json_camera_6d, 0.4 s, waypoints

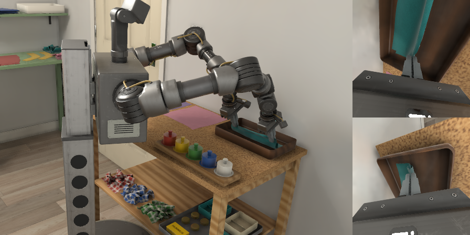R 415 92 1559, 26 76 60, -70 58 -42, 2. L 277 29 1698, 26 76 60, -70 58 -43, 2. Base. Camera 687, 6 -93 -36
{"right": {"position": [0.415, 0.092, 1.559], "rotation": [0.665, 0.307, -0.681, -0.699, 0.577, -0.422], "gripper": 0.002}, "left": {"position": [0.277, 0.029, 1.698], "rotation": [0.668, 0.304, -0.680, -0.697, 0.577, -0.426], "gripper": 0.002}, "base": [0.000, 0.000, 0.000]}

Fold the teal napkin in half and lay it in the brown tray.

{"right": {"position": [0.396, 0.117, 1.552], "rotation": [0.665, 0.308, -0.681, -0.700, 0.576, -0.422], "gripper": 0.004}, "left": {"position": [0.258, 0.054, 1.691], "rotation": [0.667, 0.305, -0.680, -0.697, 0.576, -0.426], "gripper": 0.004}, "base": [0.000, 0.000, 0.000]}
